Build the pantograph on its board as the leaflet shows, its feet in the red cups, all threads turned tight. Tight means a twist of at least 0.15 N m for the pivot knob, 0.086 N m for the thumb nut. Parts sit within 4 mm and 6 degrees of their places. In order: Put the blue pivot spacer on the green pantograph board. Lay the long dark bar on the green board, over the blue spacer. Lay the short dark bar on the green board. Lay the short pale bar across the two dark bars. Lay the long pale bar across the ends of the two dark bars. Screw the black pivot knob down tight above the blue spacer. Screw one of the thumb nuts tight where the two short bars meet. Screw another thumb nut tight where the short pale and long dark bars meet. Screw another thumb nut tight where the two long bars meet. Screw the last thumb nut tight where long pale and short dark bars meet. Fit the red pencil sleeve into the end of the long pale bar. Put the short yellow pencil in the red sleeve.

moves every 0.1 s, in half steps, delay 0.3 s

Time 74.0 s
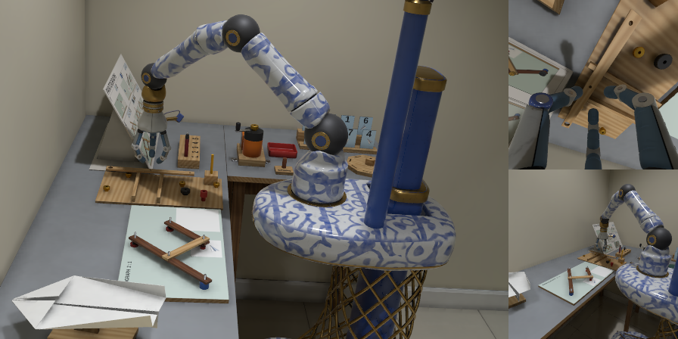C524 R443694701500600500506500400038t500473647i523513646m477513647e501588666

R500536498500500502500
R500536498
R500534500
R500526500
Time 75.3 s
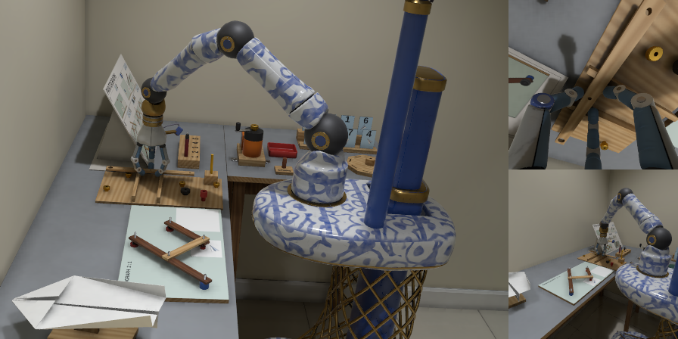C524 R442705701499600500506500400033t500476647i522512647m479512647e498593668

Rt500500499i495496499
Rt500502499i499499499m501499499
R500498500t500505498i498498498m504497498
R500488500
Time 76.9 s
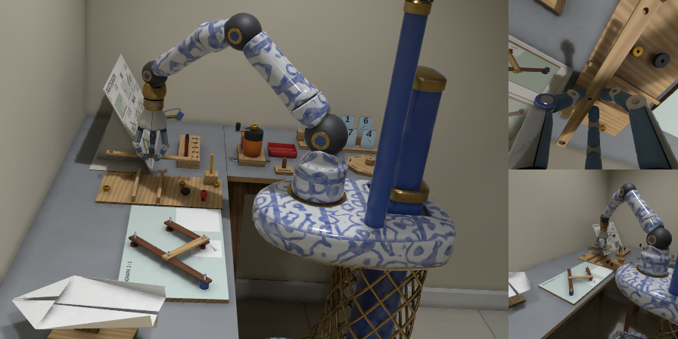C524 R443692701499600500506500400025t500478647i516510647m483511646e502587666

R503494492500508500500
R505492480500516500500
R511494461500530500500
R516496443500542498500
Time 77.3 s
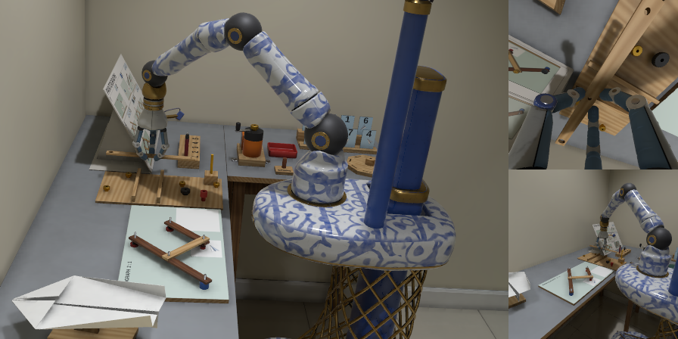C524 R443692701499600500504500400025t500478647i516510647m482511646e502587666

R519496435498550498500
R517498435498554500500
R518500437498556500500e508482448
R516500437498556498500e508484448
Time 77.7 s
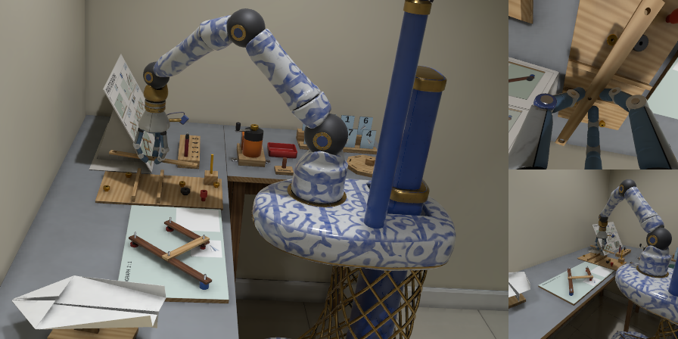C524 R445691691500600500479500402025t500478647i516510647m482510646e503583660

R516500439500554498500
R516498443500554498500
R516498445498554498500
R514500445498554500500
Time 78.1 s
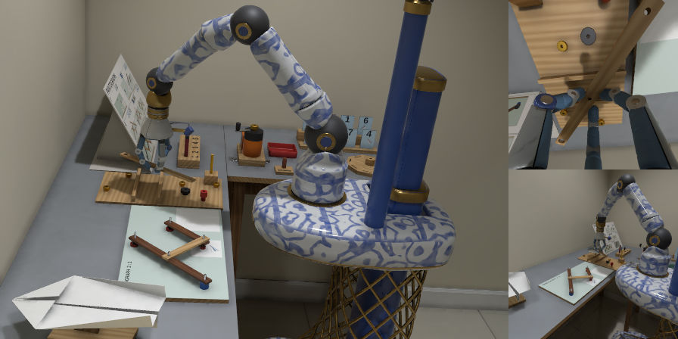C524 R449691677499600499441499419025t500478647i516510647m482510646e505579650

R516500443498556500500
R516500443498556498500
R516500443498554498500
R516500445498554498500
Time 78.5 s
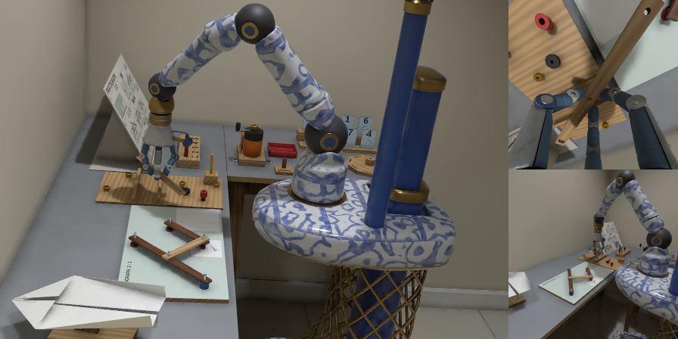C524 R452691665499600498414498449025t500478647i516510647m482510646e508576641

R516498445500556498500
R516498443500556498500
R516500439498554498500
R516500439498554498500
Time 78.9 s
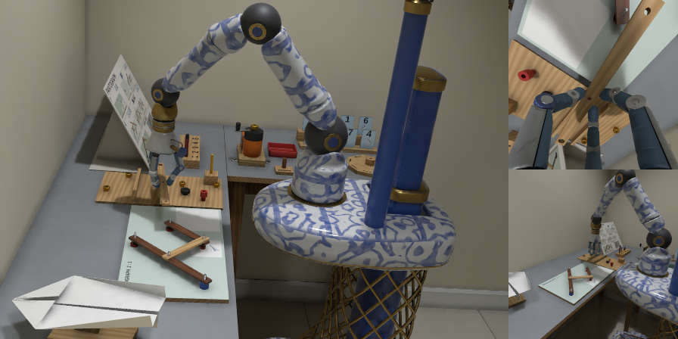C524 R456691653500600497401499489025t500478647i516510647m482510646e511574633

R516500441498554498500
R516504439498552498500e519500457
R516512445500546500500
R513520453500540498500
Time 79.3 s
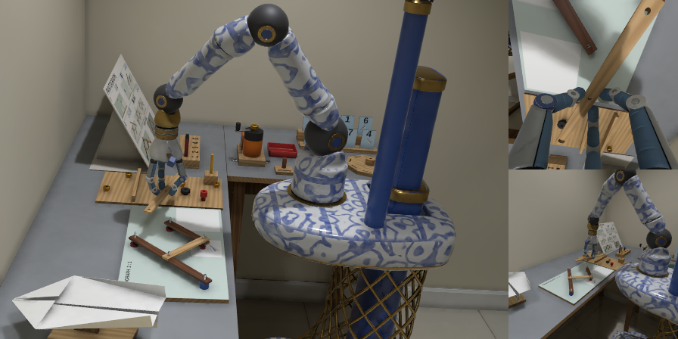C524 R459691640500600497404501529025t500478647i516510647m482510646e515573625

R508522468498532498500
R505522482498522500500
R503518492500514500500
R502510498500506500500
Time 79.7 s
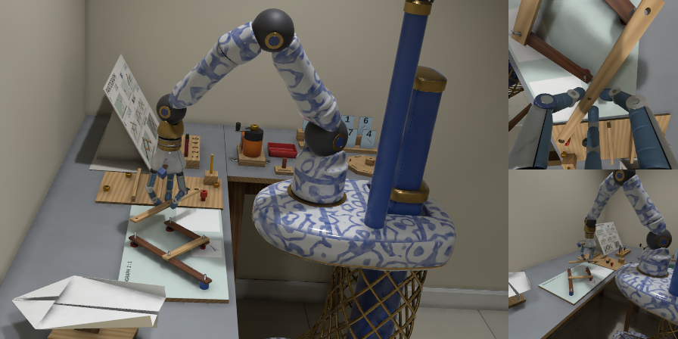C524 R463694629500600496419503559025t500478647i516510647m482510646e518574616

hold
hold
hold
R504504494
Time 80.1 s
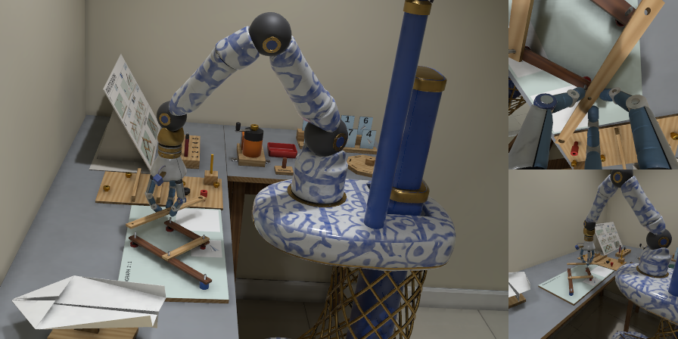C524 R463697627500600496425503566025t500478647i516510647m482510646e516576614

R509508489502500498500
R509510489504498498500
R507510490
R504510496
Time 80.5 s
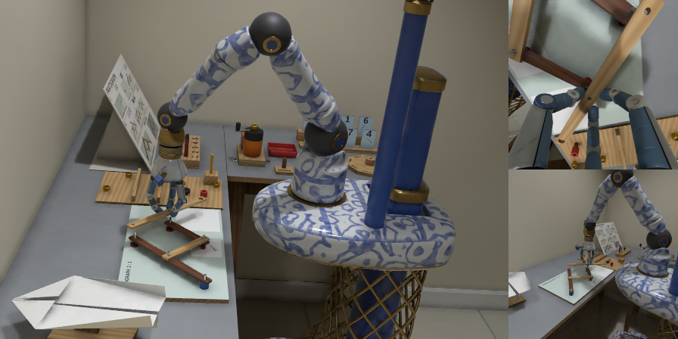C524 R464698626500600496425503566025t500478647i516510647m482510646e516576614

R500508500
R500504500
hold
hold
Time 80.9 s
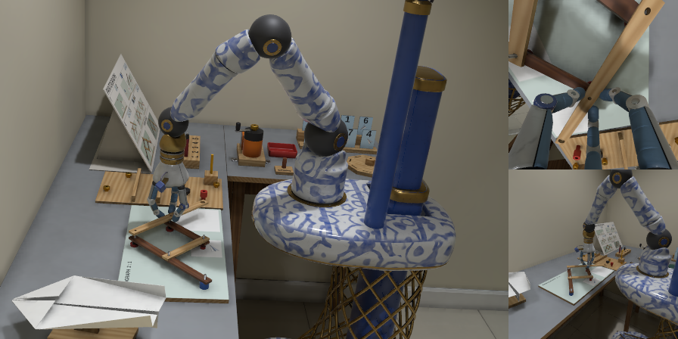C524 R465700625501600498424502565025t500478647i516510647m482510646e516577612

hold
R500508500
R500514500
R500510500
hold
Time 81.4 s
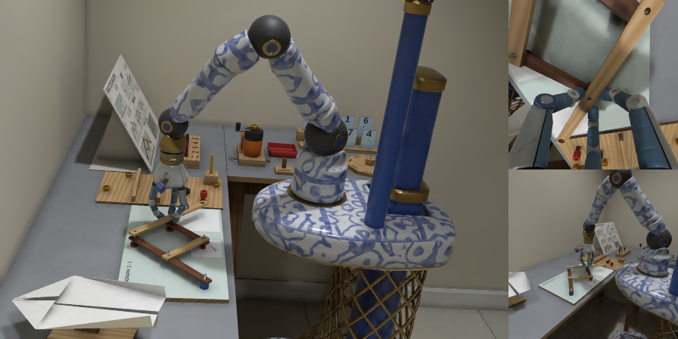C524 R465701625501600498424502565025t500478647i516510647m482510646e516577612

hold
Rt500502499i500499499m500499499
Rt500499500i500499500m501500500
Ri501500500m499500500
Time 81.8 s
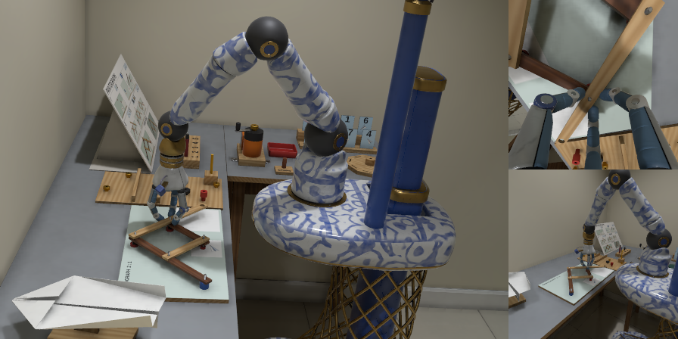C524 R465702625501600498424502565025t500478647i516510647m482510646e514578612

Rt500498500i502501500m498501500
Rt500498500i502501500m497501500
Rt500497500i503502500m497501500
Rt500495500i506503500m496502500
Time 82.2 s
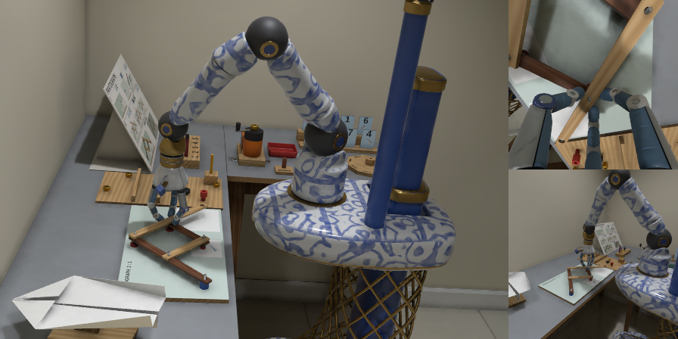C524 R465702625501600498424502565027t500477647i517511647m482511646e514578612

Rt500495500i505502500
hold
Rt500500499
Rt500501500
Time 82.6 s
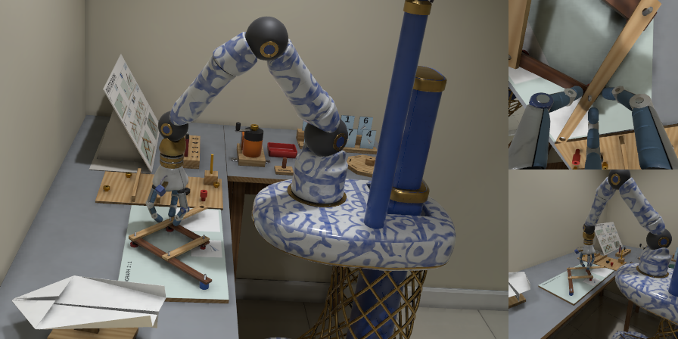C524 R465703625501600498424502565036t500472647i521513647m478513646e514578612

Rt500502500
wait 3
R500486500
R500472504500496500500t500499500i501500500m499500500
R502466522500472500500
R505466542500442502500
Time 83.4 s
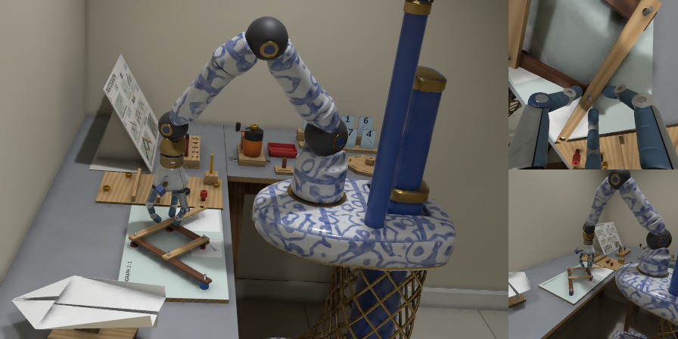C524 R465702625501600498424502565038t500473647i523514647m477514646e514578612

R508478563500414502500
R509492573500396500500
R507500575500390500500e492490558
R509500573500386500500e494492556
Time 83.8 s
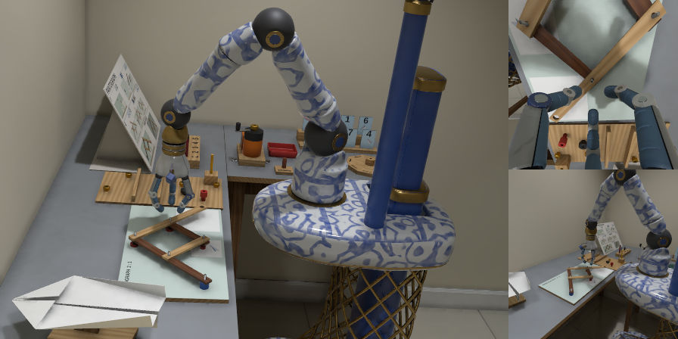C524 R466695631500600498408501540040t500472647i524514647m476514646e518574617

R509498569502386502500e498492556
R507500569502386502500e500494556
R507500567500386500500e500498556
R507500567500386500500
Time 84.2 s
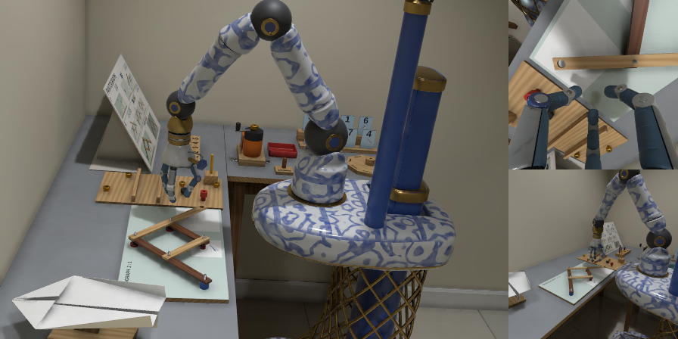C524 R468695647501600498409500459040t500472647i524514647m476514646e517571631

R509500569500386500500
R509500571502388500500
R509500573502392502500
R509502571500398502500
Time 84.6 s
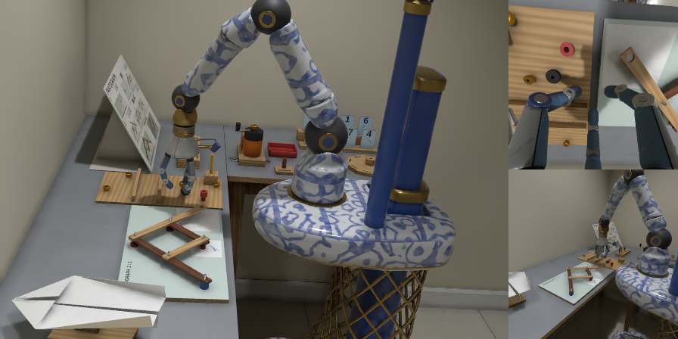C524 R469695662500600499471499404040t500472647i524514647m476514646e517570643

R506506555500422500500
R504512534502448500500
R503512516502470500500
R502508506500486500500
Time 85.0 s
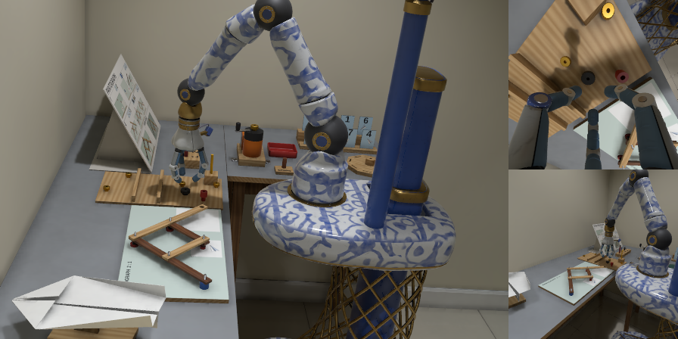C524 R471695677500600499546500411040t500472647i524514647m476514646e519571656

R500504502500496500500
hold
hold
hold
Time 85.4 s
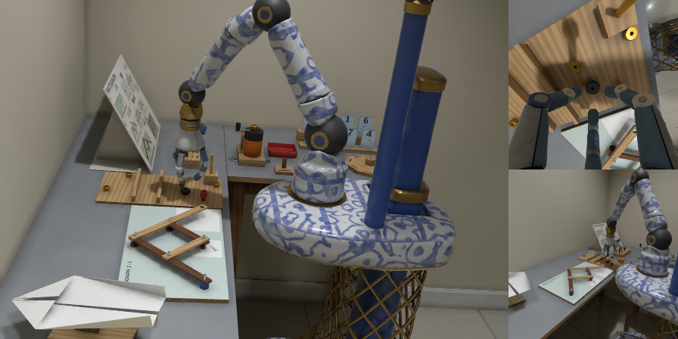C524 R472698680500600500563500422040t500472647i524514647m476514646e518572661

R500512500
R500526500
R500534500e476516502
R500536500
R500534498
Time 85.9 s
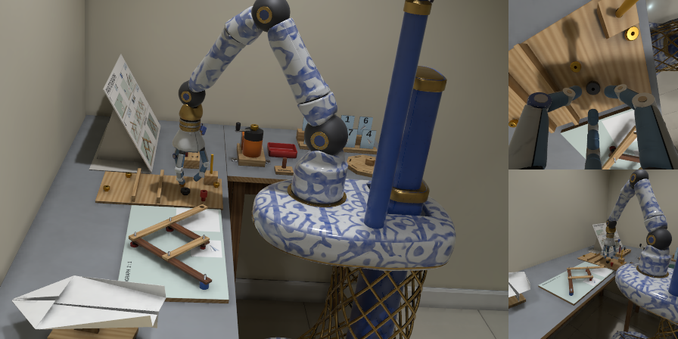C524 R471699680500600500562500422040t500472647i524514647m476514646e517573661

R500526498
R500514500
hold
hold
